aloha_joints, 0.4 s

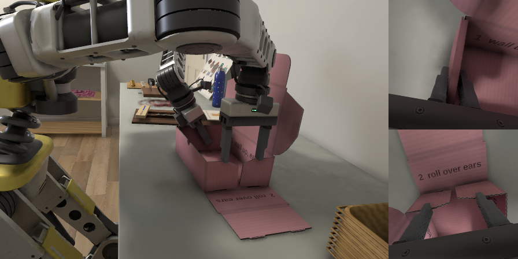R joints 107 41 -111 102 -78 78 -40, 444 -172 865, 0 1 -100, -99 -14 0, 73. L joints 97 23 -112 123 -128 81 -65, 419 64 818, 55 5 -83, 12 -99 2, 17. Torso joints 310. Base. Camera 215 -724 1098, 20 93 -30, 98 -18 8
[1.694, 0.408, -1.962, 2.145, -2.233, 1.416, -1.133, 0.15, 1.873, 0.712, -1.936, 1.781, -1.367, 1.360, -0.707, 0.67, 0.310, 0.000, 0.000, 0.000]

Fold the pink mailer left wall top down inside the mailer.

[1.698, 0.406, -1.968, 2.134, -2.216, 1.424, -1.154, 0.06, 1.850, 0.706, -1.953, 1.772, -1.376, 1.350, -0.711, 0.69, 0.309, 0.000, 0.000, 0.000]
